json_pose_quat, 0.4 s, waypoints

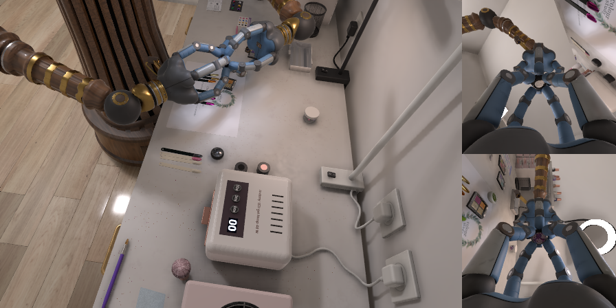R 633 32 910, 1 100 0, 70 -1 71, 28, tips 0 -24 178, 25 -3 178, 3 23 178, -23 2 177. L 633 62 910, 0 -100 0, 1 0 -100, 26, tips 0 23 178, 24 -1 179, -1 -23 178, -22 1 178. Camera 1131 -360 1442, -40 38 -84, 61 79 7
{"right": {"position": [0.633, 0.032, 0.910], "rotation": [0.267, -0.272, -0.651, -0.657], "gripper": 0.028, "thumb": [0.000, -0.024, 0.178], "index": [0.025, -0.003, 0.178], "middle": [0.003, 0.023, 0.178], "ring": [-0.023, 0.002, 0.177]}, "left": {"position": [0.633, 0.062, 0.910], "rotation": [0.003, 0.005, 0.707, -0.707], "gripper": 0.026, "thumb": [0.000, 0.023, 0.178], "index": [0.024, -0.001, 0.179], "middle": [-0.001, -0.023, 0.178], "ring": [-0.022, 0.001, 0.178]}}

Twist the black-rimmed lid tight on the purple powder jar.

{"right": {"position": [0.631, 0.035, 0.910], "rotation": [0.269, -0.271, -0.651, -0.656], "gripper": 0.013, "thumb": [0.000, -0.013, 0.173], "index": [0.009, -0.002, 0.170], "middle": [0.001, 0.007, 0.170], "ring": [-0.008, 0.000, 0.169]}, "left": {"position": [0.633, 0.060, 0.909], "rotation": [0.009, 0.011, 0.707, -0.707], "gripper": 0.028, "index": [0.025, -0.002, 0.179], "middle": [-0.002, -0.024, 0.178], "ring": [-0.023, 0.001, 0.178]}}
